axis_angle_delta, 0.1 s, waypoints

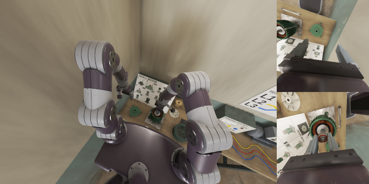R 363 -12 214, 0 0 -100, -99 14 0, 34. L 320 262 332, 0 0 -100, 0 100 0, 94. Base. Camera 8 29 944, 52 21 -83, 38 -92 0

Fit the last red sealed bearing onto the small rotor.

right position: 0.0 0.0 -1.0; rotation: 0.17 -0.01 -0.98 0.5; gripper: 2.2
left position: 0.0 -0.1 0.0; rotation: 0.67 -0.74 -0.01 0.1
base: 0.1 0.1 0.0
